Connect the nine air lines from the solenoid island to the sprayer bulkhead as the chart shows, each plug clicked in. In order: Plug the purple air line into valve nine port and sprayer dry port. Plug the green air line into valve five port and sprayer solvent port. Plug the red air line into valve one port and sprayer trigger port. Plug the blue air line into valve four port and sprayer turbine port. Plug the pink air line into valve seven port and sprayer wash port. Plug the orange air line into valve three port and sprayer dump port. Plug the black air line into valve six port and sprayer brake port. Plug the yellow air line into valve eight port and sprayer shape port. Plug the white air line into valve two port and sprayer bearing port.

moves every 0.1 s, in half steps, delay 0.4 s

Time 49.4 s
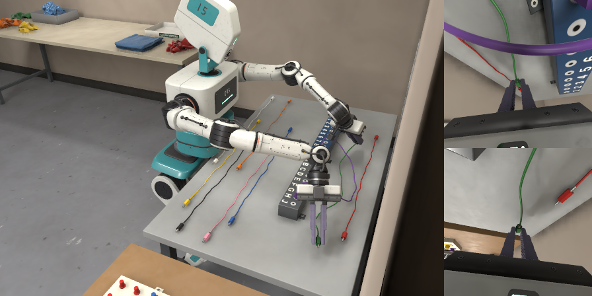C531 R570710472494576435597488478014e500647527 L642710619551576540429512569015e574647658

R512476539513522476500 L491478495472476498500
R512478539513522476500 L492480497472478498500
R512480539514524475500 L492480497472478498500
R512482539514524475500 L492480497472476498500
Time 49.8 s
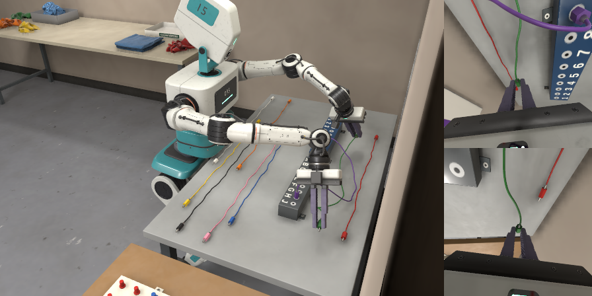C531 R572703481499583445588474459014e498643527 L639703618547582532418527550015e576642664

R512480539513522476500 L492480497472476498500e504480536
R512480539514522478500 L492480497471476496500
R512482539515522477500 L492482497472476498500
R512482539514522475500 L492482497472476498500
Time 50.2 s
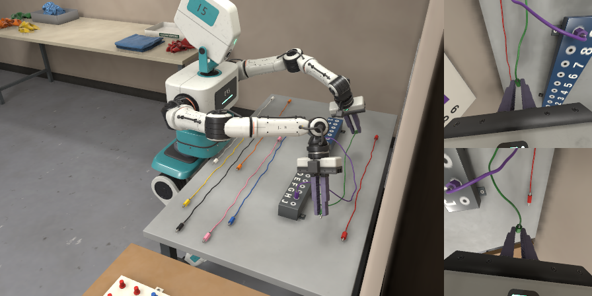C531 R575698490506588453573464442014e495641526 L637698617543587522411537528015e578638672

R512482539514522475500 L490482498472476498500
R510482539514524475500 L489482501472478498500
R509482540513524476500e479490493 L489482501472478498500
R506484539514522478500 L487482502471476496500
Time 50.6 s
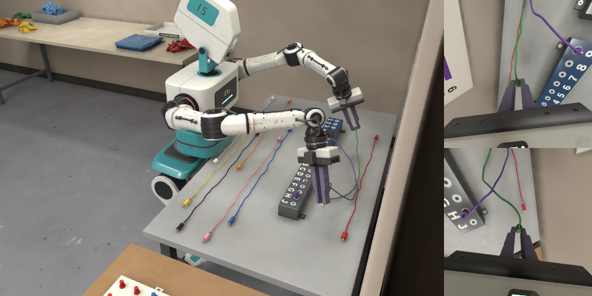C531 R578694499515591461554459426014e492640524 L636694616542590510409542502015e579635680

R505484538515522477500 L488484504471476496500
R503484538514522475500 L487486504472476498500
R502484541514522475500 L482486504472476498500
R498486541514522475500 L481486507472476498500e495492545
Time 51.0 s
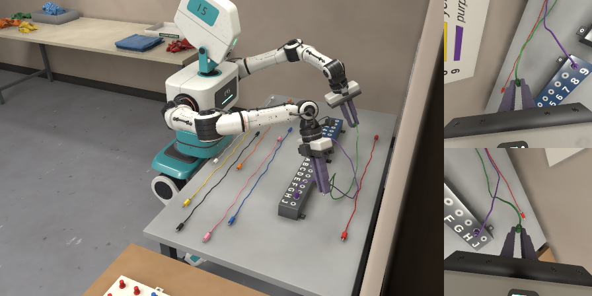C531 R580690509527590467529459413014e488638522 L633689616545589497413542473015e580633690

R494488543514522475500 L480488510472476498500
R490490543514524478500 L475490512472476498500
R486492545514524478500 L472492516472478498500
R481494547514522475500 L466494521472478498500
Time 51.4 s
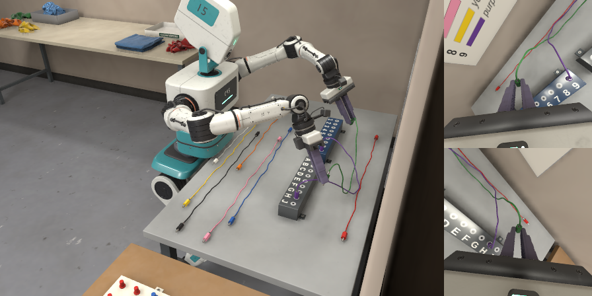C531 R580686518540587470505466406014e482639519 L629686618548586486422535449015e580632700

R474498546514522475500e463504487 L460498524474476497500
R465502546515522477500e466504490 L457500526474476497500
R463504547515522477500e469508491 L455504531472476498500
R460512542514524478500e471512490 L459512538472476498500
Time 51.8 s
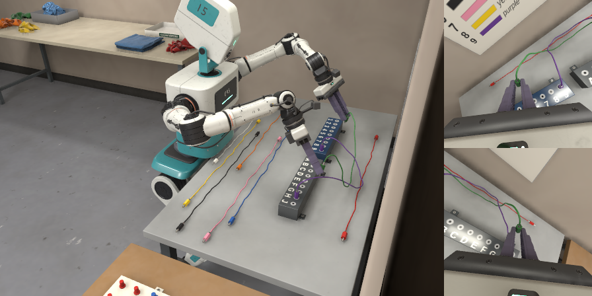C531 R578684527549582471485475404014e475640517 L624684621553582478432525431015e578633712

R461522530514522478500e471518490 L467524541475476499500
R471548501510516484500e467530487 L492548542482484500500
R484568472505508493500 L515568539491492500500
R497568472 L521570525
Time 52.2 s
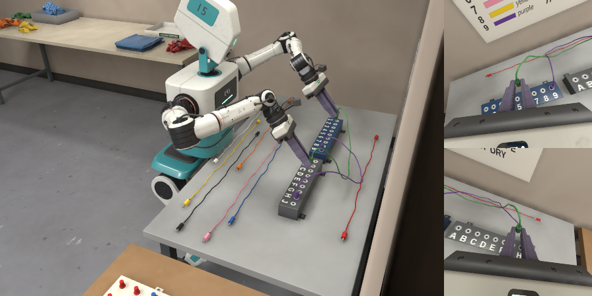C531 R570685537559575470465490407014e468642515 L614685627560575471447510416015e576636723

R504556485 L515556508
R505538493 L509536500
R503520496 L505520497
R502508499 L502510499
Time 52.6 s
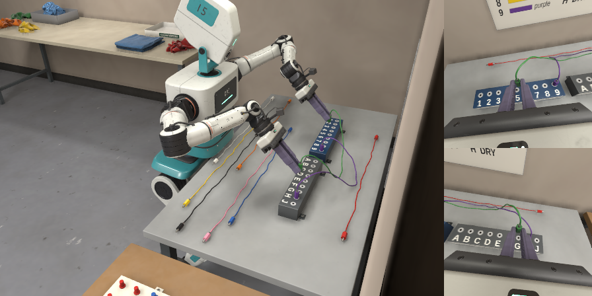C531 R565696536563571469456500410014e462649512 L614696636563571469456500410015e575645732

R502504499 L500506500
R500502500 Le499496503
hold
R500500500
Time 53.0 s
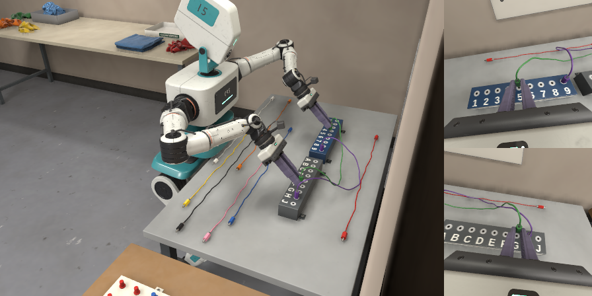C531 R566704535563571469456500410014e462652512 L615704636563571469456500410015e576647731

hold
hold
hold
R500508500 L500500500499500498500
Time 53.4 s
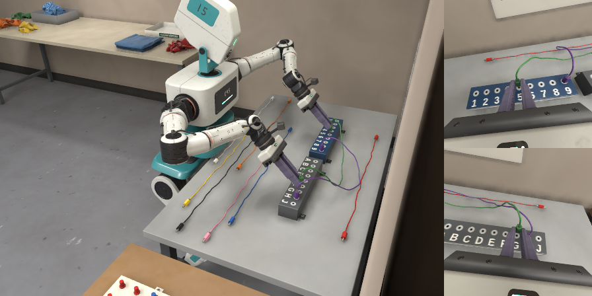C531 R566704535563571469456500410014e462652512 L615704636563571469456500410015e575647731

R500518500 L500502500498500496500
R500520500 L500504500498500496500
R498518501 L500504500498500496500
R500514500 L500506500
R500510500 L500508500
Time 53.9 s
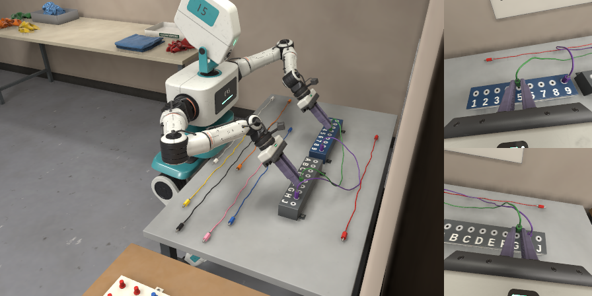C531 R566705535563571469456500410014e463653512 L615704636564570469456500410015e575647732

R500508500 L500508500
R500508500 L500506500
R500508500 L500508500
R500508500 L500510500
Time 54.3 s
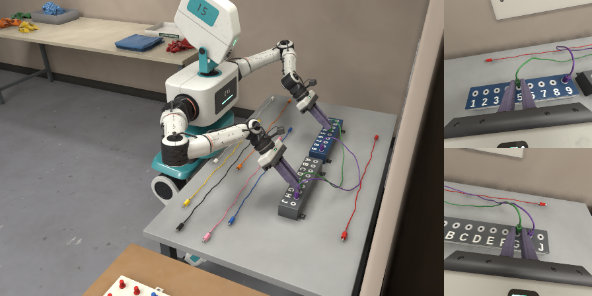C531 R566709535563571469456500410014e463654512 L615706636565569468456500410015e576648732

L500514500
L499518498
L499520498
L501520497
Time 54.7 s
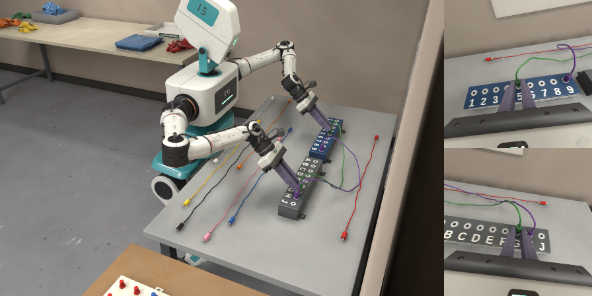C531 R566711535563571469456500410014e463655511 L615707636565569468456501410015e576649732

L501526497
L502530499
L500524500
L500524500
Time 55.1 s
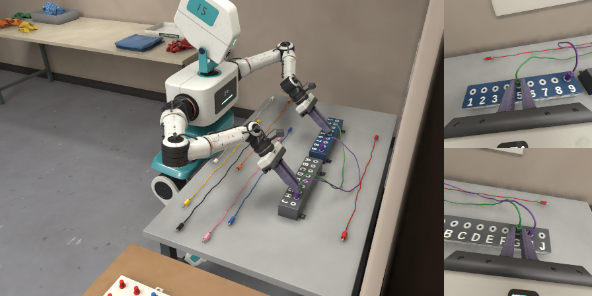C531 R566711535563571469456500410014e463655511 L615709636566568468456501410015e576650731

R502504499500502500500 L500518500
L499510498e501490493
L499502498
L499496498
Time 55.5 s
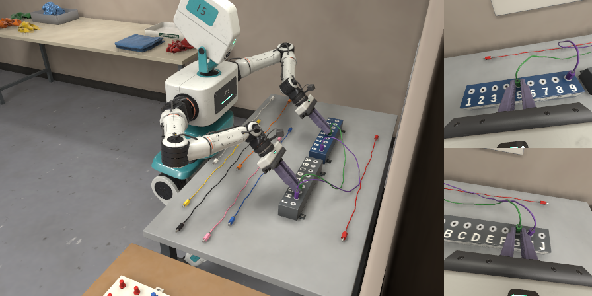C531 R566711535563571469456500410014e463655511 L615710636567567468456501410015e576651732

hold
hold
hold
L499498498500500500514
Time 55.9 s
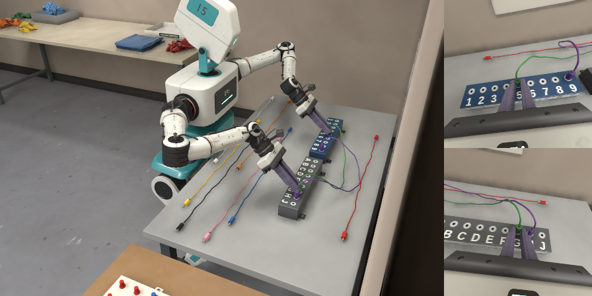C531 R566711535563571468455500411014e463655511 L616710636566568468456501410015e576650731

L499498498500500500508
hold
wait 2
L503502501
R502500499
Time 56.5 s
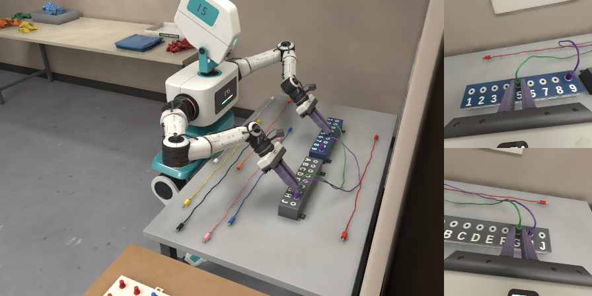C531 R566711535563571468455500411014e463655512 L615710636566569468456501410029e576649731

R502486499499496503500e496486500
R501474502498494505500
R502476504497494508500
R502488504495492513500
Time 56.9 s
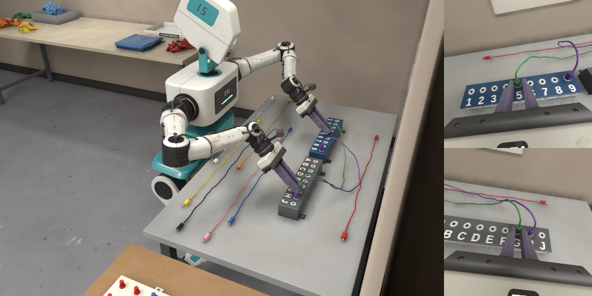C531 R566711535563571468455500411014e463655511 L616710636565569468456501410023e576650731

R502492504495488516500
R501492506494486519500
R501494506493484521500
R501494506491480527500
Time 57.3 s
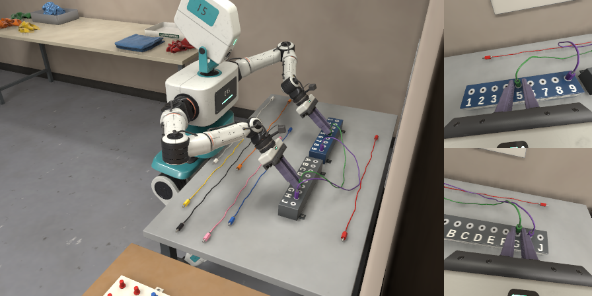C531 R566707535560574470459496409014e465651512 L616710636565569468456501410023e576650731

R499494507492480529500
R499494507491480527500
R499496507489480528500
R499496507489480528500
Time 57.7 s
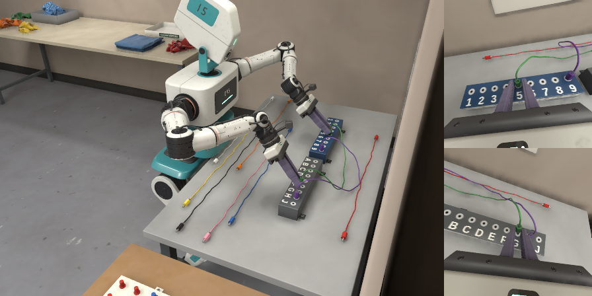C531 R566705537550582473475484405014e470647514 L616710636565569468456501410023e576650731

R501496506491480527500 L500500500
R500498504492480529500e539478521
R498500505490478529500
R498500505489478528500
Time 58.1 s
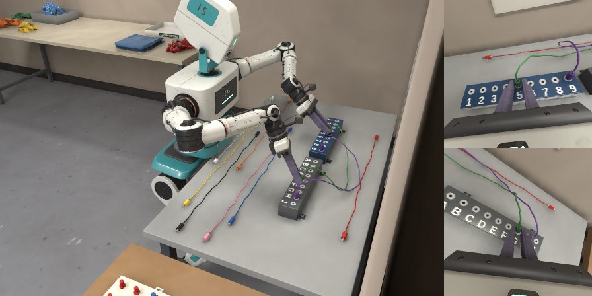C531 R566704538537589473492474404014e478643517 L616710636565569468456501410023e576649731

R500500504491480527500
R499502503491480527500
R499502503491480527500
R499502503489480528500
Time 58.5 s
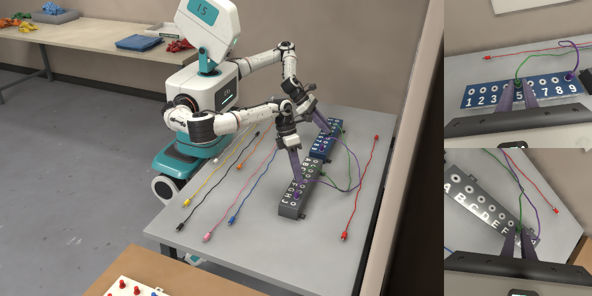C531 R566704539520594471517467407014e487639522 L616710636565569468456501410023e576649731

R499504503489478528500
R499504503491478527500
R499504503491480527500
R499506503489480528500
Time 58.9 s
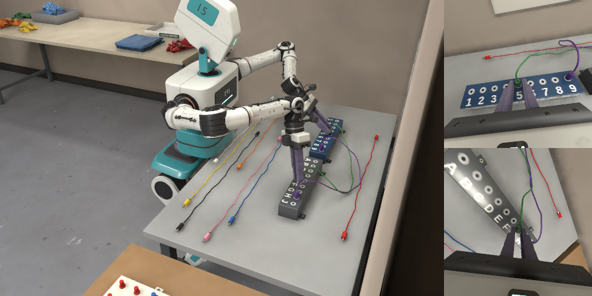C531 R566704540506594467536467413014e496637528 L616710636565569468456501410023e576649731

R498506501489478528500
R500504500491478527500e533498535
R501506502491480527500e533488544
R501506502489480528500
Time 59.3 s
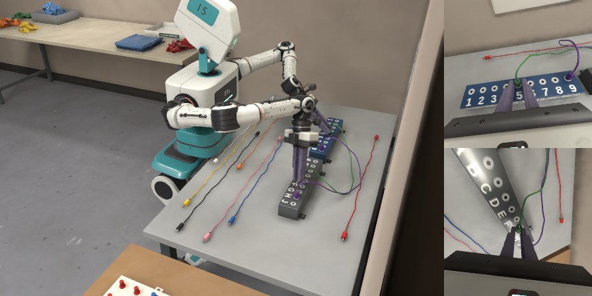C531 R565705541490590459559472424014e505638535 L616710636565569468456501410023e576649731

R501504502491480527500e530502539
R500504500492482524500
R500504500494484519500
R500504500494488514500
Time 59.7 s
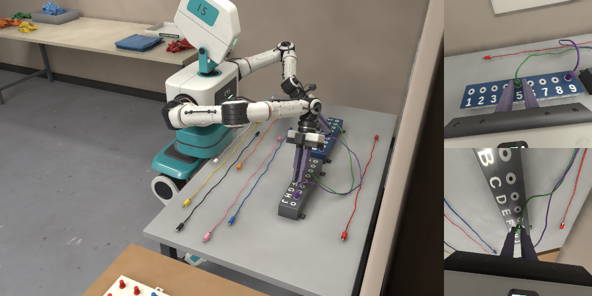C531 R565707541478584449575481437014e513637544 L616710636565569468456501410023e576650731

R500504500496492511500
R500502500497494508500
R500502500497494508500
R503502501497494508500
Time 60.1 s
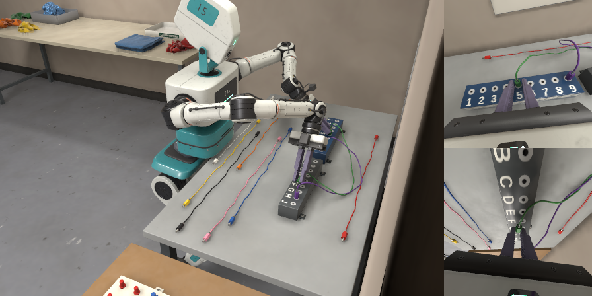C531 R565707541473578443584490446014e517639549 L616710636565569468456501410023e576650731

R503504501496496506500
R500504500498496505500
R500504500499494507500
R500506500499494507500
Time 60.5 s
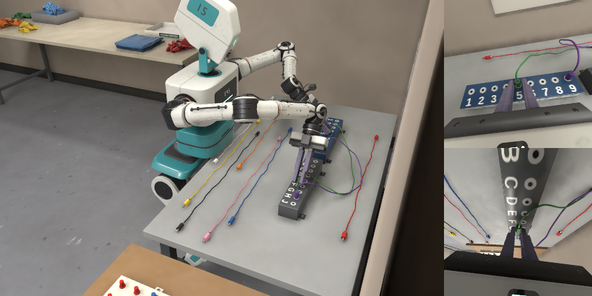C531 R565708541470574440587495451014e519640552 L616710636565569468456501410023e576650731

R500512500497496504500
R500516500
hold
R500504500501500502514
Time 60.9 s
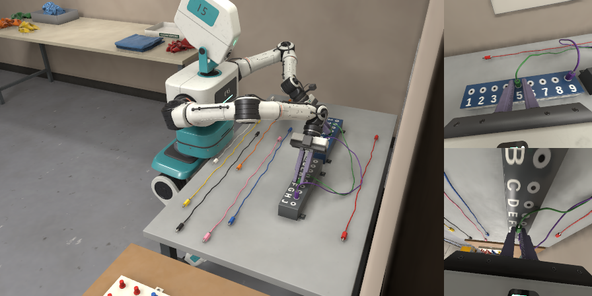C531 R565709541469571437589499455014e521641553 L616710636565569468456501410023e576650731

R500502500501500502507
hold
hold
hold
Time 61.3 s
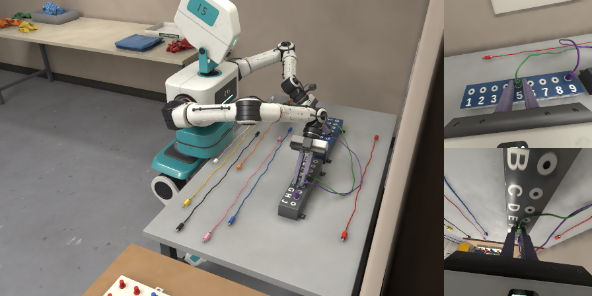C531 R565711541469571436590499456014e521643554 L616710636565569468456501410023e576650731

hold
hold
R502502504
R504502509
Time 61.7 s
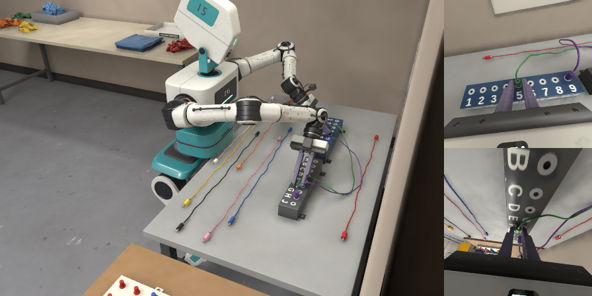C531 R565711541469571436590500456021e521643554 L616710636565569468456501410023e576650731

R506502513
R507502514
hold
R505502506
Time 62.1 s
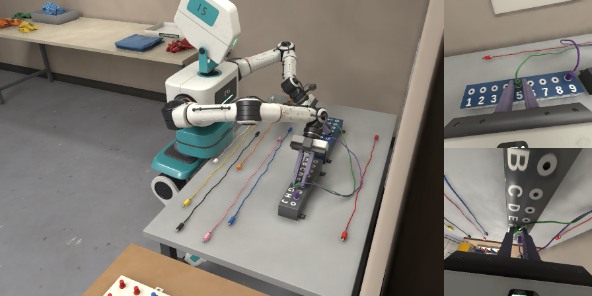C531 R566711541468570436589500455021e522643555 L616710636565569468456501410023e576650731

hold
hold
hold
R497502499502504499500
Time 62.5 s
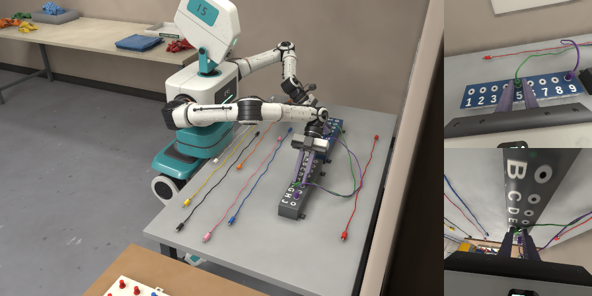C531 R566711543468570436589500455021e523644556 L616710636565569468456501410023e576650731

R495502494502510499500
R493502490500512500500
R491502487500512500500
R495502489500508500500
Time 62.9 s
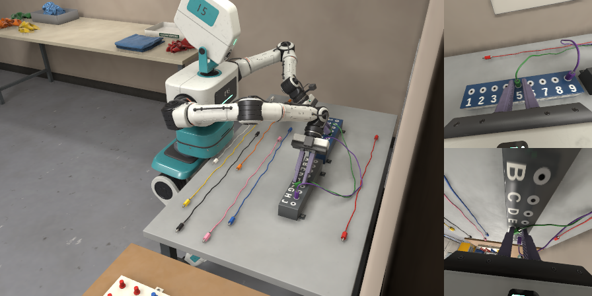C531 R567711544468571437589500454021e523644556 L616710636565569468456501410023e576650731

hold
hold
R499502498500500500494
hold
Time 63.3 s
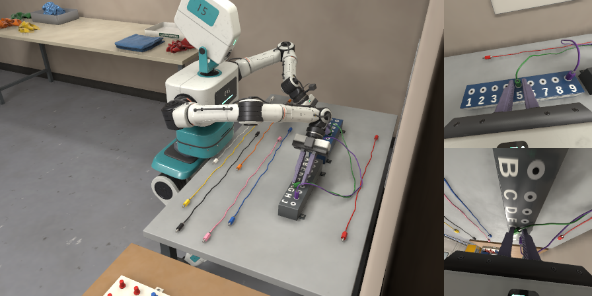C531 R565711542463571440585500448021e523645556 L616710636565569468456501410023e576650731

hold
hold
hold
hold
R500502500500500500492
